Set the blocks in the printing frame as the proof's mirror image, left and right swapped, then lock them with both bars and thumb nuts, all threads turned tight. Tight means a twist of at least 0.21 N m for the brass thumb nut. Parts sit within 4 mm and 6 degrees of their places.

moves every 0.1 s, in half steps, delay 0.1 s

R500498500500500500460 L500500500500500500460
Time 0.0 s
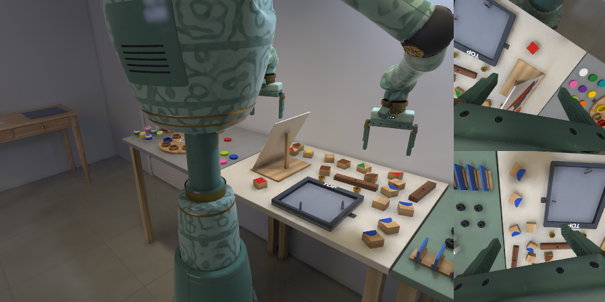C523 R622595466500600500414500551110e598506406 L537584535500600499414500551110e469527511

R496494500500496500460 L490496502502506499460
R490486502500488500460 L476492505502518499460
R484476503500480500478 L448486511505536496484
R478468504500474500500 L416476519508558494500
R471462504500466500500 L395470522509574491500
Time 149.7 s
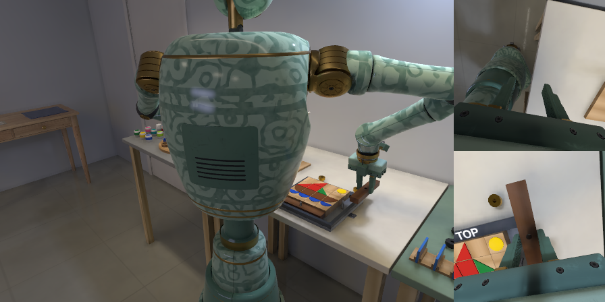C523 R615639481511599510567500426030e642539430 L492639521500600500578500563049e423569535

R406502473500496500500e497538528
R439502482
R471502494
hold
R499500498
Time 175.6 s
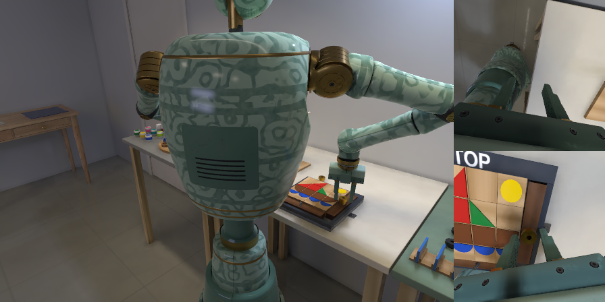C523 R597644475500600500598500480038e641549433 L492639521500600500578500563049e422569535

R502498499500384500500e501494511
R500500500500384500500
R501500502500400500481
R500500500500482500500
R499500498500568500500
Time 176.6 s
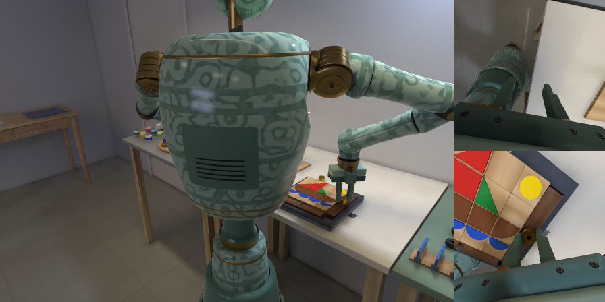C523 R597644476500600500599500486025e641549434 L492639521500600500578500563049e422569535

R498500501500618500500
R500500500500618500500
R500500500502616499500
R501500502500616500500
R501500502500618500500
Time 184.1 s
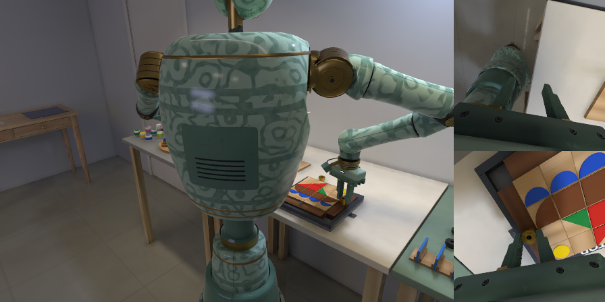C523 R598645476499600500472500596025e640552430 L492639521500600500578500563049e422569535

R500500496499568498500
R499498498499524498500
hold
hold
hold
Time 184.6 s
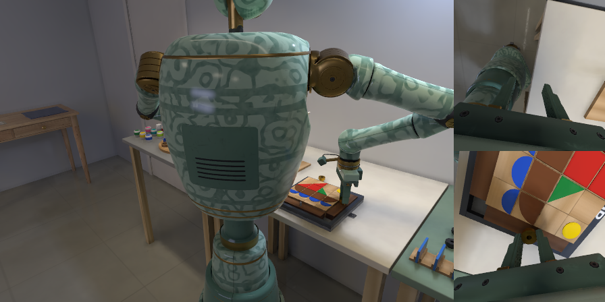C523 R598645476500600500514500599025e639552430 L492639521500600500578500563049e423569535

hold
R498498496
R498498496500500500500
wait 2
R499496498500450500513
R499496498500402500500
R500498500500384500500
R501500502498384501500
R499500503498384501500
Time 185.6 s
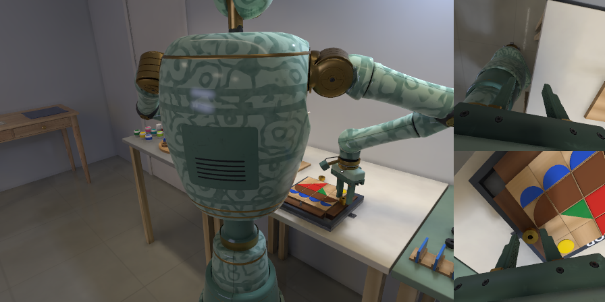C523 R598644476500600500447500585038e640551430 L492639521500600500578500563049e423569535

R498500501500384500500
R498500501500384500500
R498498501500384500500
R497500499500384500500e502494510
R498500501500384500500
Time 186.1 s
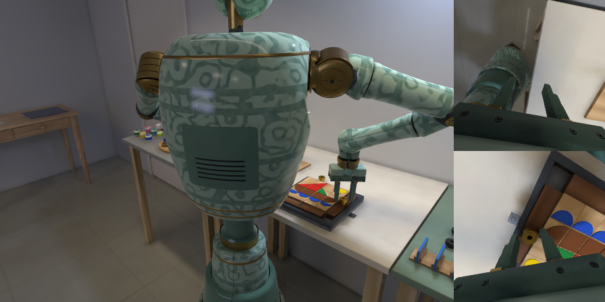C523 R598644476500600500400500491038e640551432 L492639521500600500578500563049e422569535

R500500500500384500500
R499500498498384501500
R499498498499384498500
R497498499500384500500
R497498499500384500500
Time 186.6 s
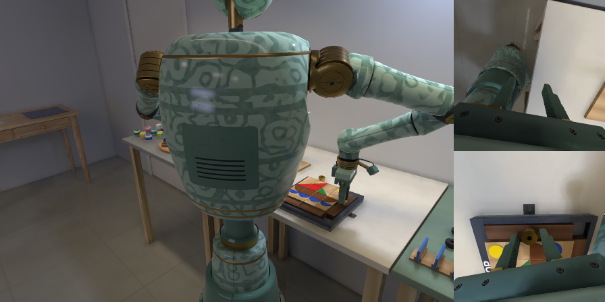C523 R597644476500600500452500412038e640551433 L492639521500600500578500563049e423569535

R499500498500384500500
R501500497500384500500
R501500497500384500500
R499498498500384500500
R500498500500382500500
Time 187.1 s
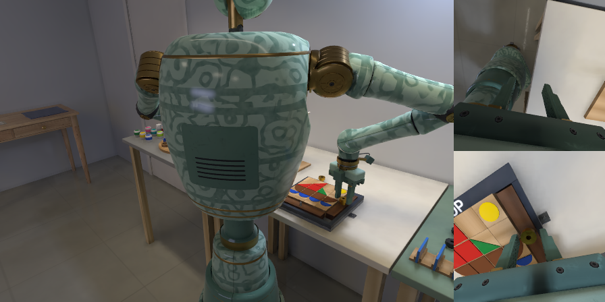C523 R597645476500600500556500417038e641550433 L492639521500600500578500563049e423569535

R502500499500382500500
R502500499500384500500
R502500499500384500500
R501500497500382500500
R502498499500384500500
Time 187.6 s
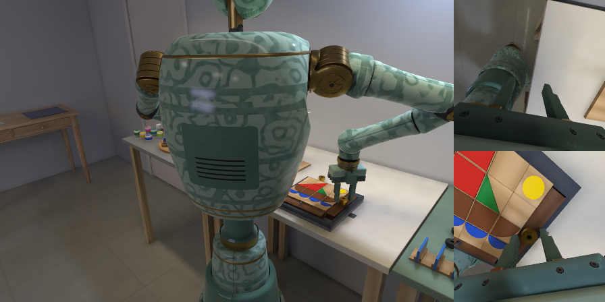C523 R598644476500600501599500513038e641549434 L492639521500600500578500563049e423569535

R500498500500400500481
R500500500500482500500
R497500499500568500500
R497500499500608500500
R497500499500618500500
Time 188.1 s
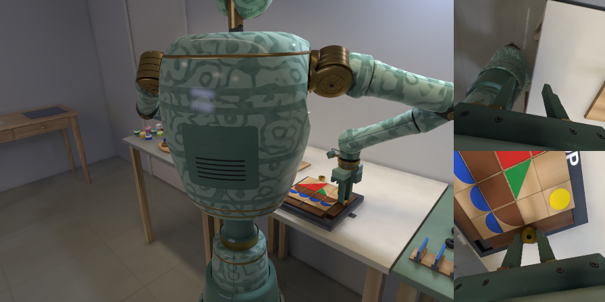C523 R598644475500600501592500540025e641549434 L492639521500600500578500563049e423569535

R497500499500618500490
R498500501500616500500
R498500501500616500500
R498500501500616500500
R500500500500616500500e502498504
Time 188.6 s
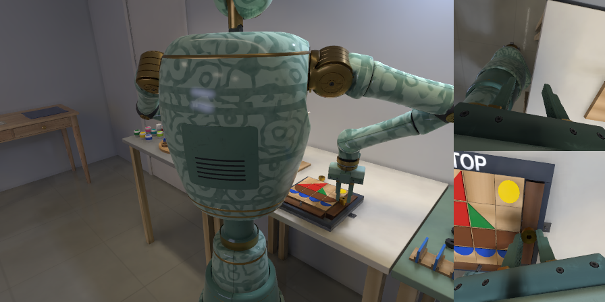C523 R597644476500600500583500445025e640550433 L492639521500600500578500563049e422569535

R501500502502618499500
R501500502502618499500
R501500502500616500500
R503500501500616500500
R503500501500616500500
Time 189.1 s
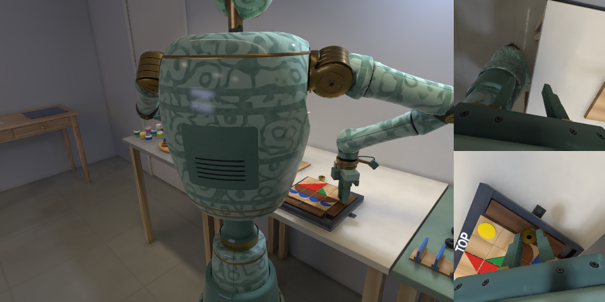C523 R597644476500600500478500403025e640551433 L492639521500600500578500563049e422569535

R504500498500616500500
R504500498500616500500
R504500498499616498500
R504500498499616498500
R503500497500618500500
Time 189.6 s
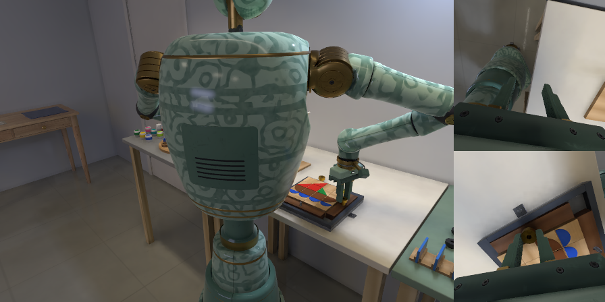C523 R597645476500600500403499475025e640551432 L492639521500600500577500563049e422569535

R503500497500616500500
R503500497499616498500
R502500495499616498500
R502500495500618500500
R502500495500616500500
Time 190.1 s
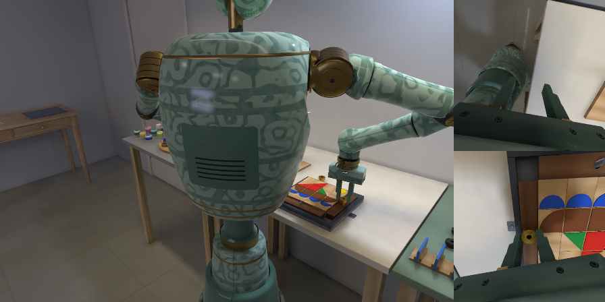C523 R598645476499600500434500575025e640552430 L492639521500600500578500563049e422569535

R500500496500616500500
R500500496500610500500
R500500496500568500500
R498500496500524500500
hold
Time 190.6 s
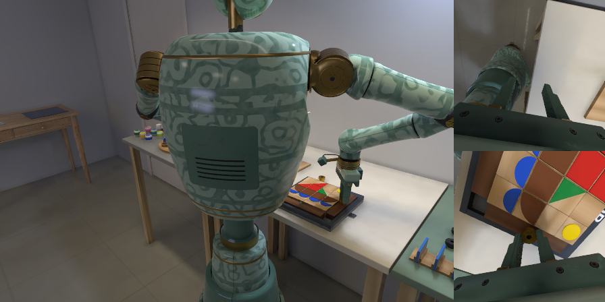C523 R598645476499600500513500599025e639552429 L492639521500600500578500563049e422569535

hold
R499500498500450500513
R499500498500400500500
R500500500500382500500
R499498503500384500500
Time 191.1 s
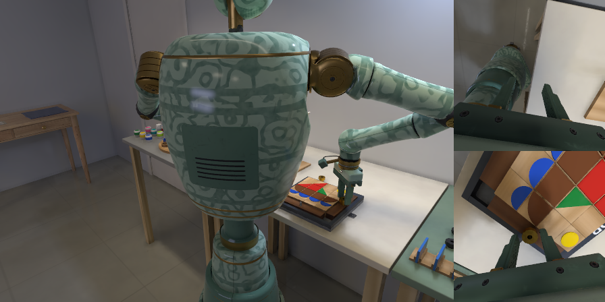C523 R598645476499600500467500594038e640552430 L492639521500600500578500563049e423569535

R499498503500384500500e503494512
R498500501500384500500
R500500500500384500500
R497500499498384501500
R498500501499382498500
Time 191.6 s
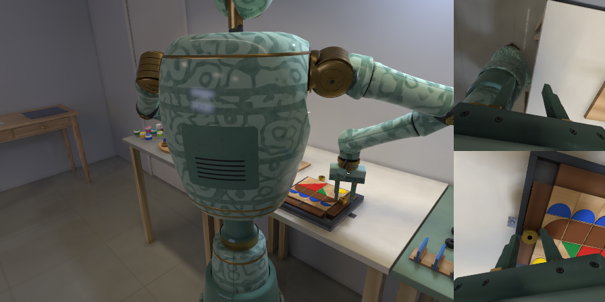C523 R598645476499600500401499514038e640551432 L492639521500600500578500563049e423569535

R498500501500384500500
R497498499500384500500
R499498498500384500500
R499500498500384500500
R499500498500384500500
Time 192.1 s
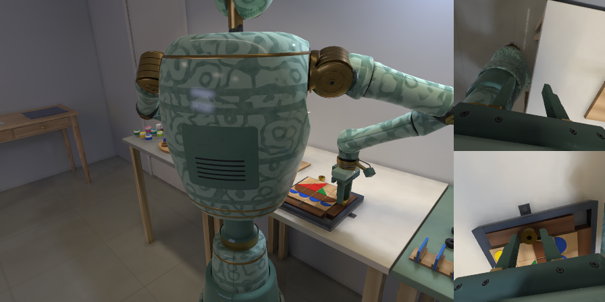C523 R597645476500600500434500425038e640551432 L492639521500600500578500563049e422569535

R500498500500384500500
R499498498499384498500
R498500496499382498500
R500500500500382500500
R500500500498384501500
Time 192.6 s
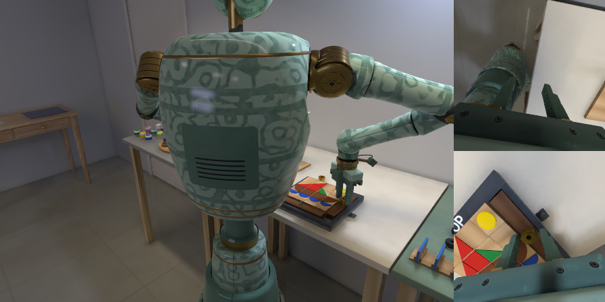C523 R597645476501600500547500412038e640550433 L492639521500600500578500563049e422569535

R501500497498384501500
R501498497500384500500
R501498497500384500500
R500500500500384500500
R500500500500384500500
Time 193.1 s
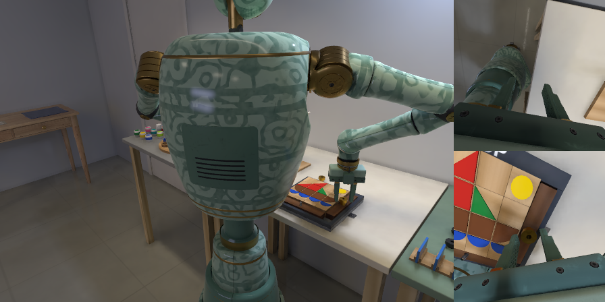C523 R597645475501600500600499502038e641549434 L492639521500600500578500563049e422569535

R502500499498384501500
R502498499498400501481
R500498500500480500500
R498500501500568500500
R497500499501610502500
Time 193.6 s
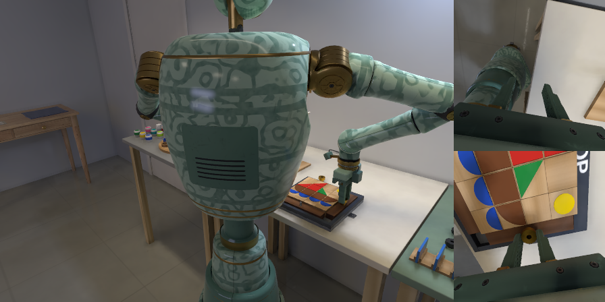C523 R598645476500600500576500565025e641549434 L492639521500600500578500563049e422569535

R497500499502618499500
R498500501502616499500
R498500501500618500490e501500506
R498500501500616500500
R499500503500616500500
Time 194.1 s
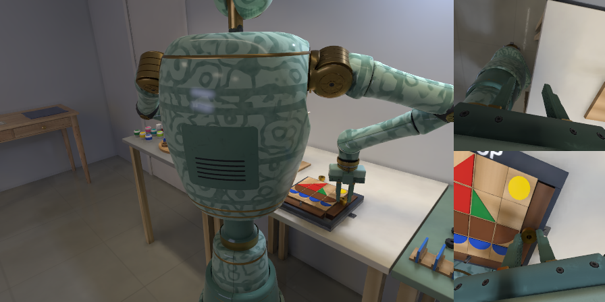C523 R597645475500600500589500454025e641550434 L492639521500600500578500563049e422569535

R501500502502616499500
R501500502502616499500
R501500502500616500500
R503500501500616500500
R503500501500616500500
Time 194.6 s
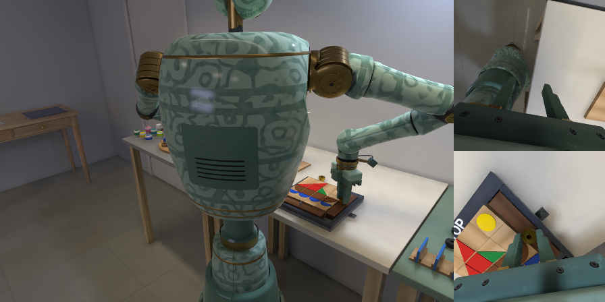C523 R597645476500600500500500400025e640551433 L492639521500600500578500563049e422569535

R503500501502618499500
R504500500501616497500
R504500500500616500500
R504500498500616500500
R504500498499616498500
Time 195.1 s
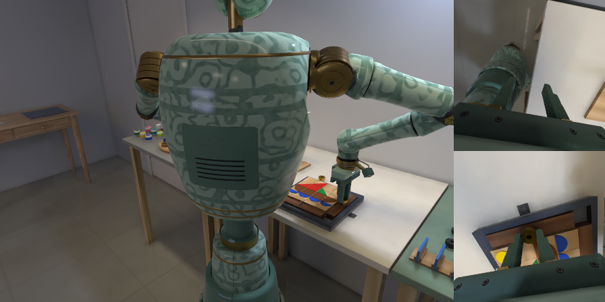C523 R597645476499600500411499455025e640551432 L492639521500600500578500563049e422569535

R504500498499618498500
R503500497500618500500
R503500497500618500500
R503500497500612500500
R500500500500460500490
